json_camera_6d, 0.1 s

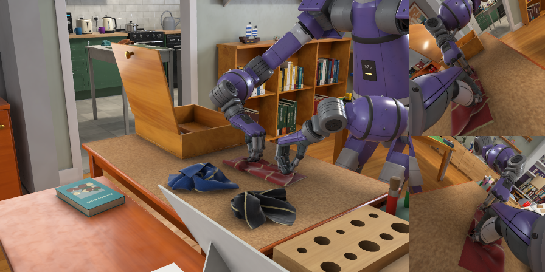R 158 65 1267, 8 97 22, 69 11 -71, 0, tips 14 41 125, 16 56 126, 2 49 126, -12 46 121. L 248 93 1179, -6 93 37, 69 30 -65, 0, tips 17 -46 124, 22 -57 125, 2 -47 125, -13 -47 121. Base. Camera 1239, -1 -95 -30
{"right": {"position": [0.158, 0.065, 1.267], "rotation": [0.717, -0.208, 0.665, 0.692, 0.108, -0.713], "gripper": 0.000, "thumb": [0.014, 0.041, 0.125], "index": [0.016, 0.056, 0.126], "middle": [0.002, 0.049, 0.126], "ring": [-0.012, 0.046, 0.121]}, "left": {"position": [0.248, 0.093, 1.179], "rotation": [0.717, -0.214, 0.663, 0.694, 0.303, -0.653], "gripper": 0.000, "thumb": [0.017, -0.046, 0.124], "index": [0.022, -0.057, 0.125], "middle": [0.002, -0.047, 0.125], "ring": [-0.013, -0.047, 0.121]}, "base": [0.000, 0.000, 0.000]}

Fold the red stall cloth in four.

{"right": {"position": [0.158, 0.067, 1.270], "rotation": [0.717, -0.216, 0.662, 0.692, 0.106, -0.714], "gripper": 0.000, "thumb": [0.019, 0.073, 0.109], "index": [0.019, 0.037, 0.118], "middle": [0.005, 0.038, 0.120], "ring": [-0.012, 0.047, 0.121]}, "left": {"position": [0.248, 0.094, 1.179], "rotation": [0.717, -0.216, 0.663, 0.694, 0.303, -0.653], "gripper": 0.000, "thumb": [0.019, -0.073, 0.110], "index": [0.020, -0.041, 0.119], "middle": [0.005, -0.039, 0.121], "ring": [-0.013, -0.047, 0.121]}, "base": [0.000, 0.000, 0.000]}
